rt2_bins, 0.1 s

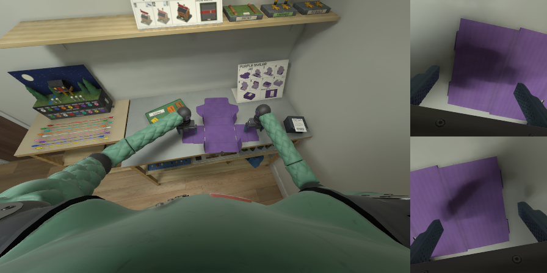R 679 -378 38, 0 0 -100, 1 -100 0, 110. L 677 105 37, 0 0 -100, 0 -100 0, 110. Base. Camera 131 -4 888, 51 -2 -86, -3 -100 0

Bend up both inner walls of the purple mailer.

0 128 128 122 128 128 128 0 128 127 122 128 128 128 0 128 128 128
